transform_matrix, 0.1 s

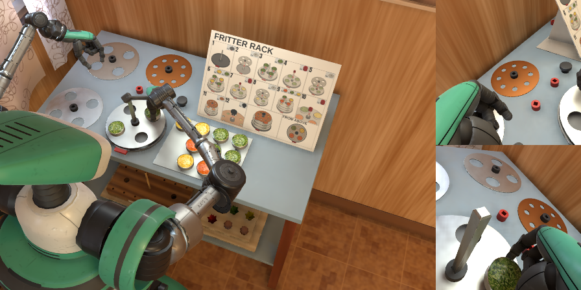R 552 108 54, -9 13 -99, 82 57 0, 32, tips 15 14 124, 16 77 125, 6 45 63, -10 43 56, -22 41 51. L 591 338 154, -17 -37 -91, -91 42 0, 20, tips 15 -22 124, 15 -71 126, 6 -44 75, -10 -40 67, -21 -39 60. Base. Camera -187 -507 1213, 51 25 -83, 43 -90 -1
right matrix: -0.564 0.820 -0.092 0.552 0.809 0.572 0.135 0.108 0.163 0.002 -0.987 0.054; gripper: 0.032; thumb: 0.015 0.014 0.124; index: 0.016 0.077 0.125; middle: 0.006 0.045 0.063; ring: -0.010 0.043 0.056; little: -0.022 0.041 0.051
left matrix: -0.387 -0.906 -0.171 0.591 -0.829 0.423 -0.365 0.338 0.404 0.001 -0.915 0.154; gripper: 0.020; thumb: 0.015 -0.022 0.124; index: 0.015 -0.071 0.126; middle: 0.006 -0.044 0.075; ring: -0.010 -0.040 0.067; little: -0.021 -0.039 0.060
base: 0.000 0.000 0.000

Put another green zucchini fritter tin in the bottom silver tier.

right matrix: -0.564 0.821 -0.091 0.553 0.809 0.571 0.135 0.109 0.163 0.002 -0.987 0.046; gripper: 0.017; thumb: 0.016 0.030 0.122; index: 0.017 0.062 0.123; little: -0.021 0.041 0.051
left matrix: -0.387 -0.906 -0.172 0.591 -0.829 0.423 -0.365 0.338 0.404 0.001 -0.915 0.154; ring: -0.011 -0.040 0.066
